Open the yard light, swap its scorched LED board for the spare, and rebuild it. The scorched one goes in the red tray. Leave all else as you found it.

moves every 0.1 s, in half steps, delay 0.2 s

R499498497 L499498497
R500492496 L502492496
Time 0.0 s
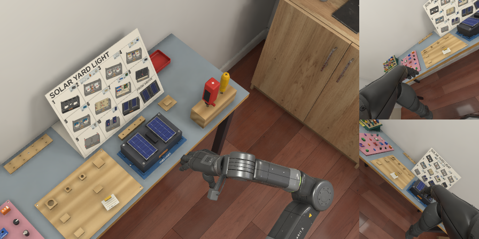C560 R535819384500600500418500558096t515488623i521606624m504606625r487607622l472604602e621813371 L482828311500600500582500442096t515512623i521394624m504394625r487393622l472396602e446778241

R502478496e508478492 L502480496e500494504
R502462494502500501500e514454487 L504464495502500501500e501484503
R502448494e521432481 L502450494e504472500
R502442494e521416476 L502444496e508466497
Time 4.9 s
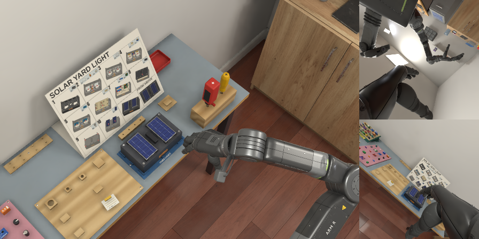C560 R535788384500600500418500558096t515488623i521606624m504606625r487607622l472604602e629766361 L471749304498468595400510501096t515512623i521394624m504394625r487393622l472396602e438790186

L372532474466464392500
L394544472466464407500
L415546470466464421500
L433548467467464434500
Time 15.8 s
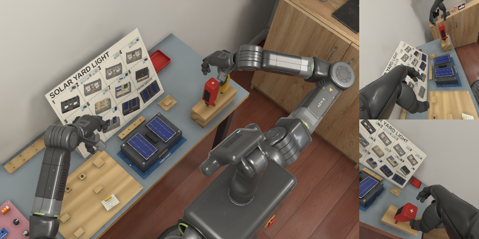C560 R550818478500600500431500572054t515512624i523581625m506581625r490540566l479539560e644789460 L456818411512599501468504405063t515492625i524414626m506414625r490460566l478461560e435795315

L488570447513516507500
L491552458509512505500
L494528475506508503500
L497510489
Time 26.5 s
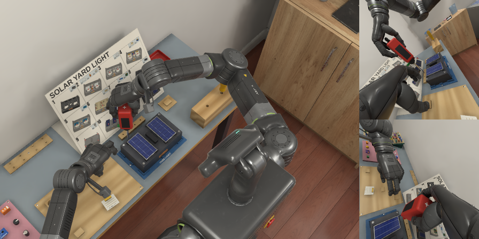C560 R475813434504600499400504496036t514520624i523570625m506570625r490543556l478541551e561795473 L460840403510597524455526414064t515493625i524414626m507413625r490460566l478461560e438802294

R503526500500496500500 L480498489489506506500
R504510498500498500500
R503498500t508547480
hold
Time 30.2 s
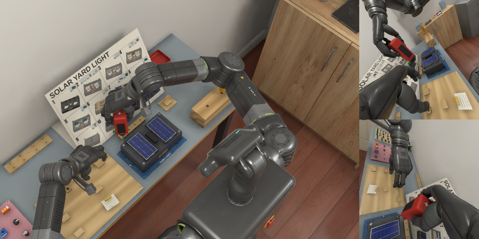C560 R472819433504600499401504487036t515520624i523570625m506570625r490543556l478541551e559799472 L453840399507599512449514415064t515493625i524414626m507413625r490460566l478461560e437799297

R503502500
R503504500
R503502500
hold
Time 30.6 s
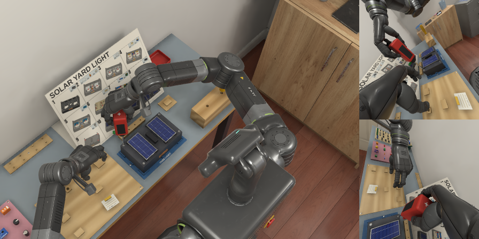C560 R472820433504600498401504487036t515520624i523570625m506570625r490543556l478541551e559799472 L453840399507599512449514415064t515493625i524414626m507413625r490460566l478461560e437799297

hold
R504492501
R504488501
R503486500
R503488500
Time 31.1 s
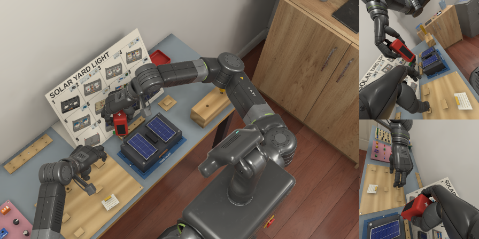C560 R472820433504600499401504487036t515520624i523570625m506570625r490543556l478541551e559799472 L453840399507599512449514415064t515493625i524414626m507413625r490460566l478461560e437799297

hold
R503494500
hold
hold
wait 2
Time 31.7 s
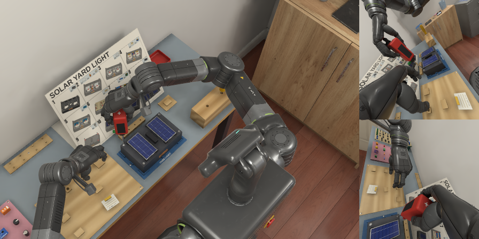C560 R472819433504600499401504487036t515520624i523570625m506570625r490543556l478541551e558799472 L453840399507599512449514415064t515493625i524414626m507413625r490460566l478461560e437799297

hold
R504498498
R506500497
R504500498
R503500500
R503500500
R503502500
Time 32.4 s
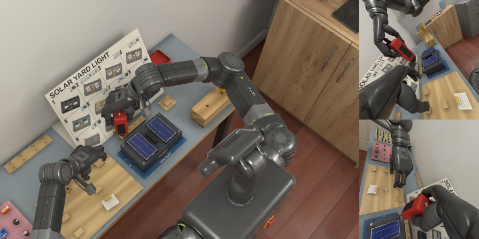C560 R472820433504600499401504487036t515520624i523570625m506570625r490543556l478541551e559799472 L453840399507599512449514415064t515493625i524414626m507413625r490460566l478461560e437799297

R503502500
R503502500
hold
hold
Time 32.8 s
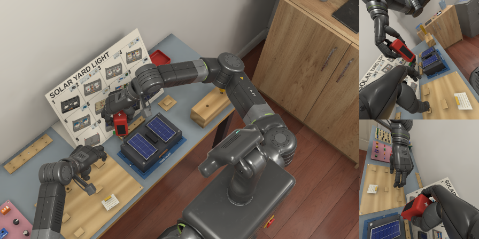C560 R472821432504600499401503487036t515520624i523570625m506570625r490543556l478541551e559800472 L453840399507599512449514415064t515493625i524414626m507413625r490460566l478461560e437799297

R503504500
R503506500
R504510501
R504512501
hold
R503512500
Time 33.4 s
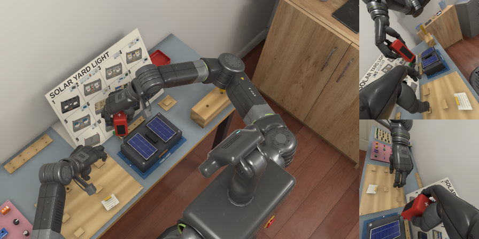C560 R472821433503600499401503487036t515520624i523570625m506570625r490543556l478541551e559800472 L453840399507599512449514415064t515493625i524414626m507413625r490460566l478461560e437799297

hold
hold
hold
hold
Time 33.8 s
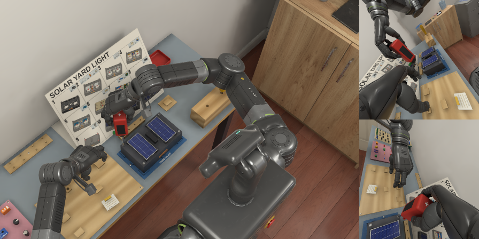C560 R472821432503600499401503487036t515520624i523570625m506570625r490543556l478541551e559800472 L453840399507599512449514415064t515493625i524414626m507413625r490460566l478461560e437799297

hold
hold
hold
hold
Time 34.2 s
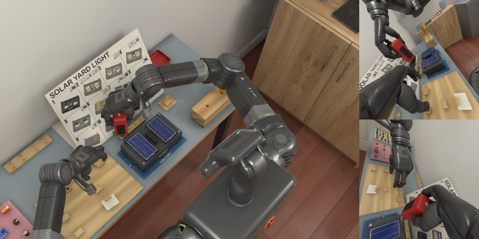C560 R472821432503600499401503487036t515520624i523570625m506570625r490543556l478541551e559800472 L453840399507599512449514415064t515493625i524414626m507413625r490460566l478461560e437799297

hold
hold
R504514501
hold
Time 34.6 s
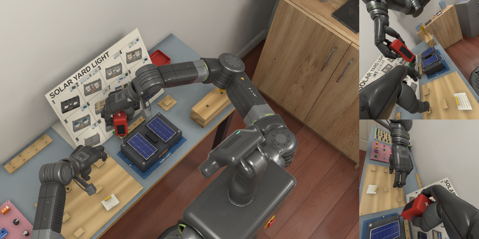C560 R472821432503600499401503487036t515520624i523570625m506570625r490543556l478541551e559800472 L453840399507599512449514415064t515493625i524414626m507413625r490460566l478461560e437799297

hold
hold
hold
hold
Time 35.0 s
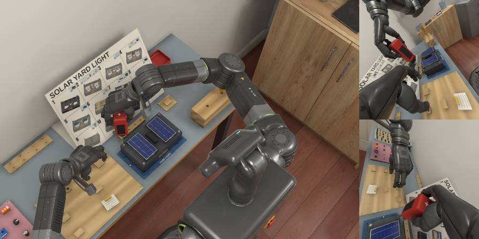C560 R472820432503600499401503487036t515520624i523570625m506570625r490543556l478541551e559800472 L453840399507599512449514415064t515493625i524414626m507413625r490460566l478461560e437799297

hold
hold
hold
hold
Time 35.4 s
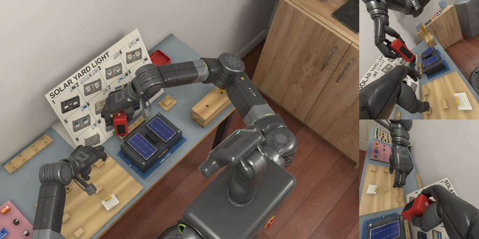C560 R472821433503600499401503487036t514520624i523570625m506570625r490543556l478541551e559800472 L453840399507599512449514415064t515493625i524414626m507413625r490460566l478461560e437799297

hold
R504514501
hold
hold
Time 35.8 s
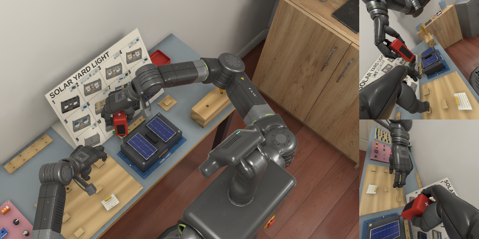C560 R472821432503600499401503487036t514520624i523570625m506570625r490543556l478541551e559800472 L453840399507599512449514415064t515493625i524414626m507413625r490460566l478461560e437799297

hold
R504512498
hold
hold
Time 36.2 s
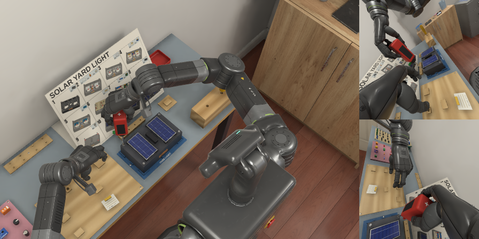C560 R472821433503600499401503487036t514520624i523570625m506570625r490543556l478541551e559800472 L453840399507599512449514415064t515493625i524414626m507413625r490460566l478461560e437799297

R504512501
hold
hold
hold
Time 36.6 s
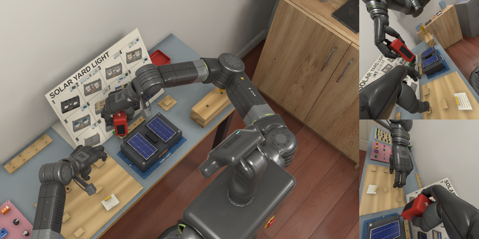C560 R472821432503600499401503487036t514520624i523570625m506570625r490543556l478541551e559800472 L453840399507599512449514415064t515493625i524414626m507413625r490460566l478461560e437799297

hold
hold
hold
R504490501
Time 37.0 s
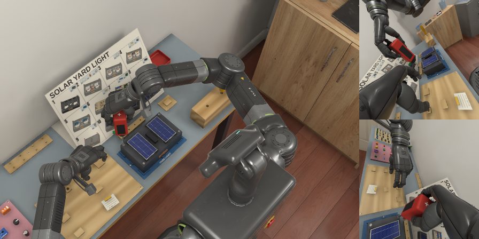C560 R472821432503600499401503487036t514520624i523570625m506570625r490543556l478541551e559800472 L453840399507599512449514415064t515493625i524414626m507413625r490460566l478461560e437799297

R507470504
R523456522
R545458543
R562474559500500503500
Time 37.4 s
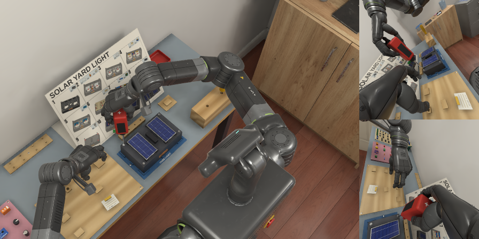C560 R472817433504600498401504487036t515520624i523570625m506570625r490543556l478541551e558799472 L453840399507599512449514415064t515493625i524414626m507413625r490460566l478461560e437799297

R569488569
R572496575499500501500e588504524
R570496575
R568496573
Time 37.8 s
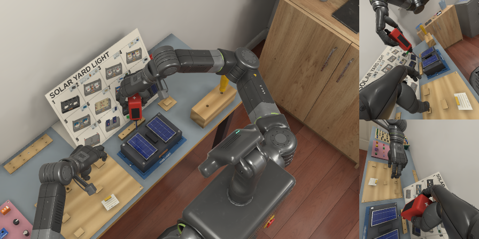C560 R483813444502600499401502487036t514520624i523570625m506570625r490543556l478541551e571798476 L453840399507599512449514415064t515493625i524414626m507413625r490460566l478461560e437799297

R567498569499500501500
R559504560
R546510547
R526520528
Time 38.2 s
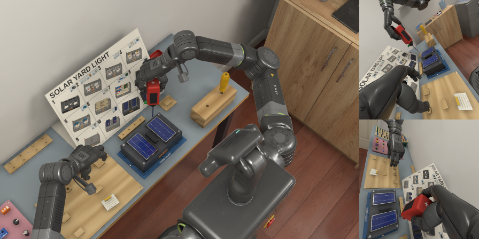C560 R497814460502600498401501487036t514520624i523570625m506570625r490543556l478541551e589799479 L453840399507599512449514415064t515493625i524414626m507413625r490460566l478461560e437799297

R513526512
R504518501
hold
hold
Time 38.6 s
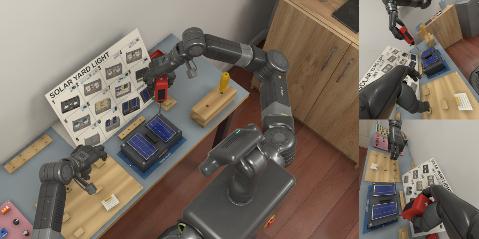C560 R504818467501600497401501487036t514520624i523570625m506570625r490543556l478541551e597801479 L453840399507599512449514415064t515493625i524414626m507413625r490460566l478461560e437799297

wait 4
R499498499
R497500497
R497502497
R500502497
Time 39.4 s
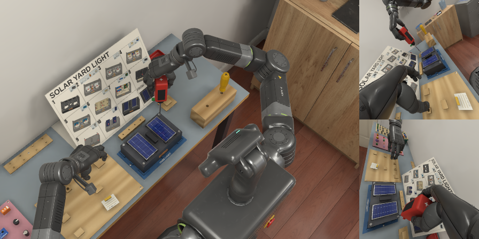C560 R504819467502600498401501487036t514520624i523570625m506570625r490543556l478541551e597802478 L453840399507599512449514415064t515493625i524414626m507413625r490460566l478461560e437799297

R501502499
R503502500
R503502500
R501502499
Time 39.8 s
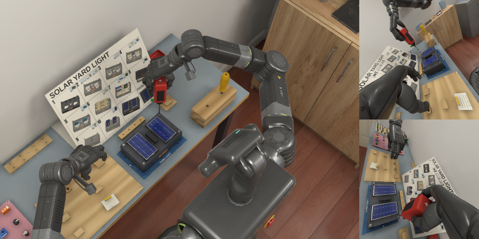C560 R503820467502600498401501487036t514520624i523570625m506570625r490543556l478541551e597802478 L453840399507599512449514415064t515493625i524414626m507413625r490460566l478461560e437799297

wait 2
R501504499
R501508499
R503510497
R503512497
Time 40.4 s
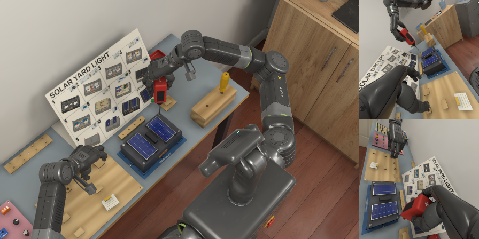C560 R503821467501600498401501487036t514520624i523570625m506570625r490543556l478541551e597803478 L453840399507599512449514415064t515493625i524414626m507413625r490460566l478461560e437799297

R503512500
hold
hold
hold
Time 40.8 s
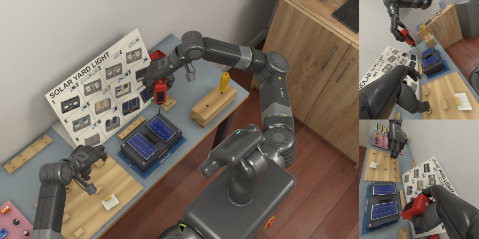C560 R503821466501600498401501487036t514520624i523570625m506570625r490543556l478541551e597803478 L453840399507599512449514415064t515493625i524414626m507413625r490460566l478461560e437799297

hold
hold
hold
hold
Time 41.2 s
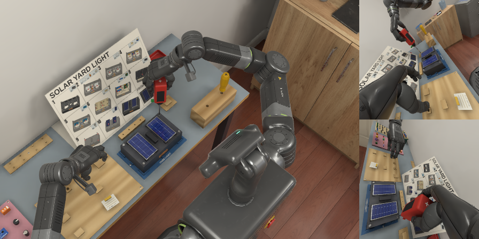C560 R503821467501600498401501487036t514520624i523570625m506570625r490543556l478541551e597803478 L453840399507599512449514415064t515493625i524414626m507413625r490460566l478461560e437799297

hold
R501512499
hold
hold
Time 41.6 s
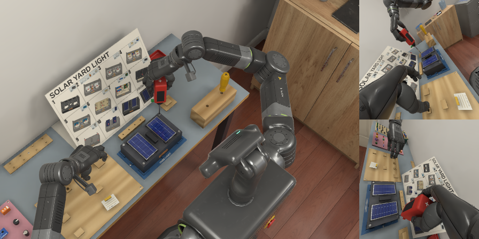C560 R503821467501600498401501487036t514520624i523570625m506570625r490543556l478541551e597803478 L453840399507599512449514415064t515493625i524414626m507413625r490460566l478461560e437799297

R503512500
hold
hold
hold
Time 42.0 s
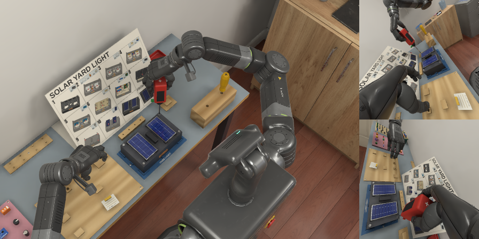C560 R503821467501600498401501487036t514520624i523570625m506570625r490543556l478541551e597803478 L453840399507599512449514415064t515493625i524414626m507413625r490460566l478461560e437799297

hold
hold
hold
hold
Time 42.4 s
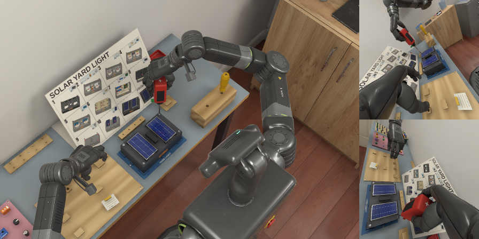C560 R503821467501600498401501487036t514520624i523570625m506570625r490543556l478541551e597803478 L453840399507599512449514415064t515493625i524414626m507413625r490460566l478461560e437799297

hold
R501514499
hold
R503514500
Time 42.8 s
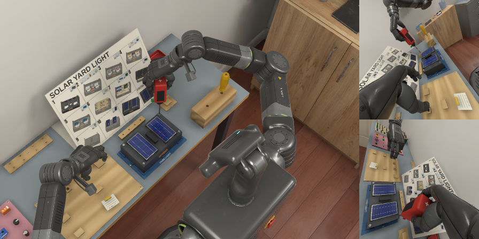C560 R503821467501600498401501487036t514520624i523570625m506570625r490543556l478541551e597803478 L453840399507599512449514415064t515493625i524414626m507413625r490460566l478461560e437799297

hold
hold
hold
hold
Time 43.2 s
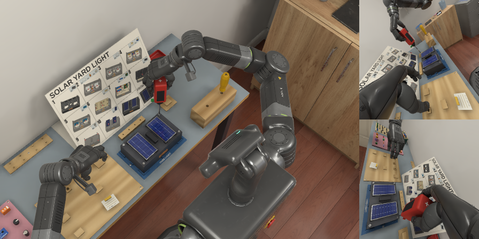C560 R503821467501600498401501487036t514520624i523570625m506570625r490543556l478541551e597803478 L453840399507599512449514415064t515493625i524414626m507413625r490460566l478461560e437799297

hold
hold
hold
R501512499
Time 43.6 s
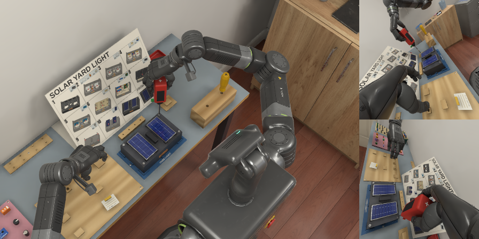C560 R503821467501600498401501487036t514520624i523570625m506570625r490543556l478541551e597803478 L453840399507599512449514415064t515493625i524414626m507413625r490460566l478461560e437799297

hold
hold
hold
R503512500
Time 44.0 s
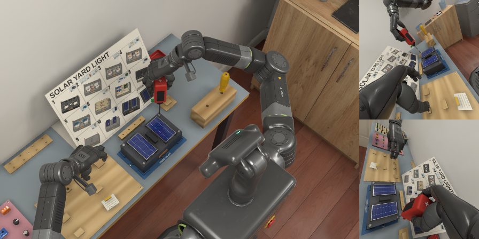C560 R503821466501600498401501487036t514520624i523570625m506570625r490543556l478541551e597803478 L453840399507599512449514415064t515493625i524414626m507413625r490460566l478461560e437799297

hold
hold
hold
R503490500
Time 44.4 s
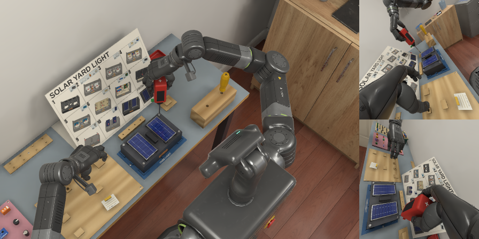C560 R503821466501600498401501487036t514520624i523570625m506570625r490543556l478541551e597803478 L453840399507599512449514415064t515493625i524414626m507413625r490460566l478461560e437799297

R506470497499498499500
R524458478499492501500t506547480i498475491
R547460457500486503500e534480499
R568474441501482501500
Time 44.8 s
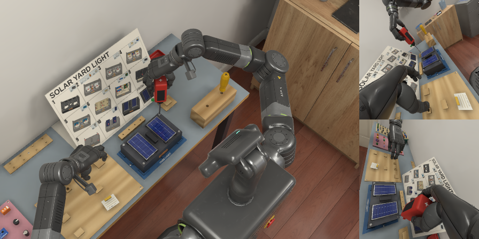C560 R503818466502600497401502487036t514520624i523570625m506570625r490543556l478541551e596802479 L453840399507599512449514415064t515493625i524414626m507413625r490460566l478461560e437799297

R572488436500480500500
R564502442500480500500
R549510455500484500500
R529522472499490499500
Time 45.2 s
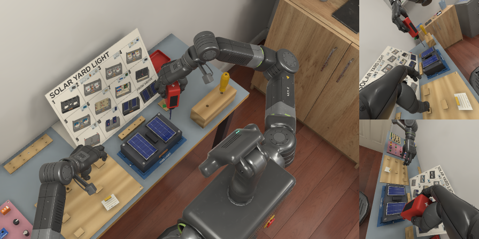C560 R515813456501600498403501475036t514519624i524570625m506570625r490543556l478541551e606799478 L453839399507599512449514415064t515493625i524414626m507413625r490460566l478461560e437799297

R515526487
R506518494
R501504499
hold
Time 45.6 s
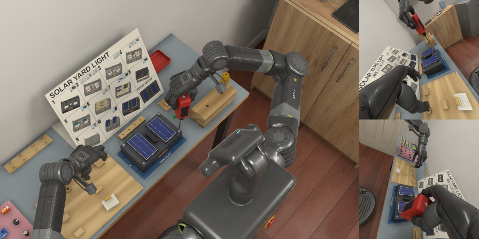C560 R522817449501600498405501467036t514519624i524570625m506570625r490543556l478541551e613800476 L453840399507599512449514415064t515493625i524414626m507413625r490460566l478461560e437799297

hold
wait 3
R500498500
R497500500
R497502500
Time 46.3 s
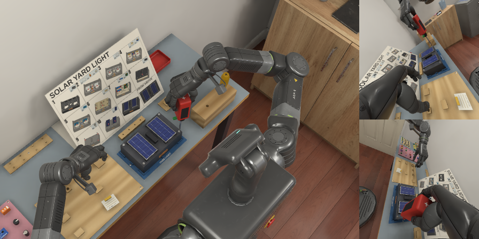C560 R522819449502600498405501467036t514519624i524570625m506570625r490543556l478541551e613801476 L453840399507599512449514415064t515493625i524414626m507413625r490460566l478461560e437799297

R500502500
R501504499
R501504499
R501502499
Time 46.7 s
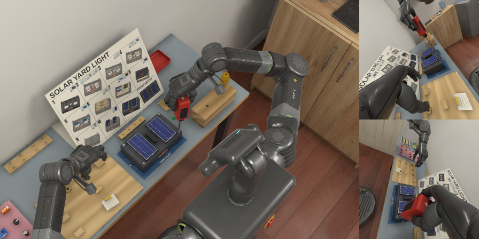C560 R522820450502600498405501467036t514519624i524570625m506570625r490543556l478541551e613801476 L453840399507599512449514415064t515493625i524414626m507413625r490460566l478461560e437799297

R501502499
hold
hold
R501504499
R501508499
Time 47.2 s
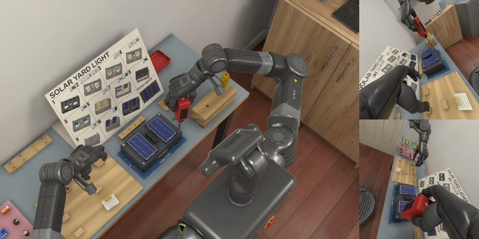C560 R522821450501600498405501468036t514519624i524569625m506570625r490543556l478541551e613801476 L453840399507599512449514415064t515493625i524414626m507413625r490460566l478461560e437799297

R501510499500498500500
R501514499
Rt507547480i496475491
hold
hold
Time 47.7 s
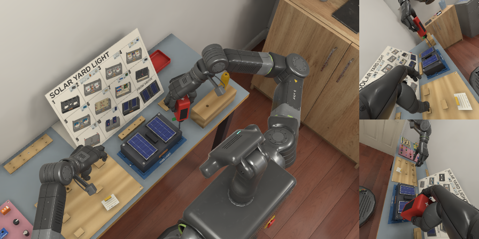C560 R522821449501600498406500467036t514519624i524569625m506570625r490543556l478541551e613802476 L453840399507599512449514415064t515493625i524414626m507413625r490460566l478461560e437799297

hold
hold
hold
Rt502547480
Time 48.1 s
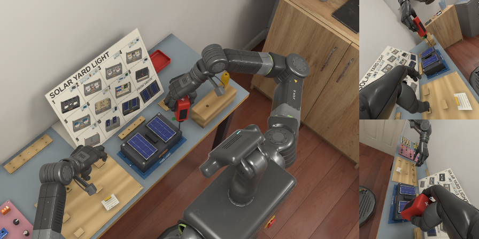C560 R522821449501600498406500467035t518519624i521570625m505569624r490543556l478541551e613802476 L453840399507599512449514415064t515493625i524414626m507413625r490460566l478461560e437799297

hold
R501512499
hold
hold
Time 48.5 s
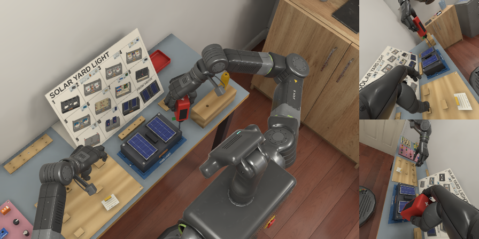C560 R522821449501600498406500467035t517519624i521570625m505569624r490543556l478541551e613802476 L453840399507599512449514415064t515493625i524414626m507413625r490460566l478461560e437799297

hold
Rt501547480
hold
hold
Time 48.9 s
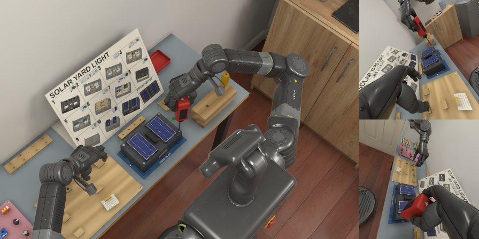C560 R522821449501600498406500467035t517519624i521570625m505569624r490543556l478541551e613802476 L453840399507599512449514415064t515493625i524414626m507413625r490460566l478461560e437799297

R501514501
hold
hold
R503514500
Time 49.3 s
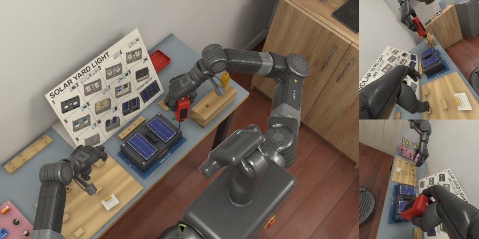C560 R522821449501600498406500467035t514519624i521570625m505569624r490543556l478541551e613802476 L453840399507599512449514415064t515493625i524414626m507413625r490460566l478461560e437799297

hold
hold
hold
R501514499
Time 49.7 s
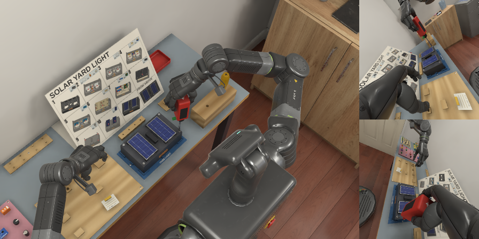C560 R522821449501600498406500467035t514519624i521570625m505570624r490543556l478541551e613801476 L453840399507599512449514415064t515493625i524414626m507413625r490460566l478461560e437799297

hold
hold
hold
hold
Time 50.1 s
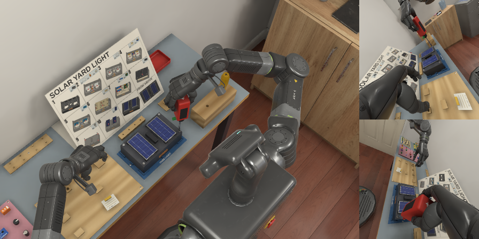C560 R522821449501600498406500467035t514520624i521570625m505570624r490543556l478541551e613801476 L453840399507599512449514415064t515493625i524414626m507413625r490460566l478461560e437799297

hold
hold
hold
R501512501
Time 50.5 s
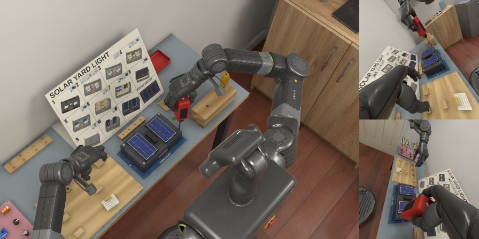C560 R522821449501600498406500467035t514520624i521570625m505570624r490543556l478541551e613801476 L453840399507599512449514415064t515493625i524414626m507413625r490460566l478461560e437799297

hold
hold
hold
R501512499
